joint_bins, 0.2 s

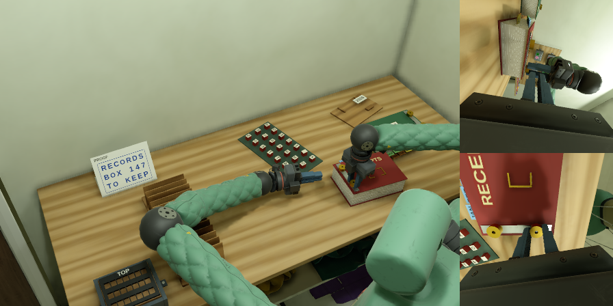R joints 29 90 -27 138 -89 92 149, 474 -442 91, 0 0 -100, -98 19 0, 23. L joints 95 6 -115 94 32 44 -38, 569 -362 103, -56 -83 0, 1 0 100, 7. Torso joints 539. Base. Camera -101 680 1388, 52 -49 -70, -68 -73 -1

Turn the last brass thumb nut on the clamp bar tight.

128 128 128 128 128 128 168 0 128 128 128 128 128 128 128 19 128 128 128 128
